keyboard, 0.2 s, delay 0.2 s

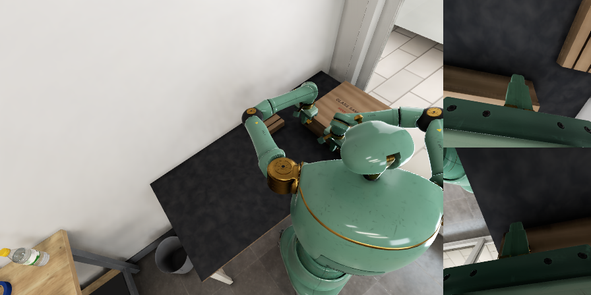R 346 1094 639, 1 100 0, -57 0 82, 0. L 235 1056 798, 0 100 -1, -55 1 84, 0. Base. Camera 1203, -16 83 54, 98 19 0

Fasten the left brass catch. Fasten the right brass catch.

L> a1 f11 s1
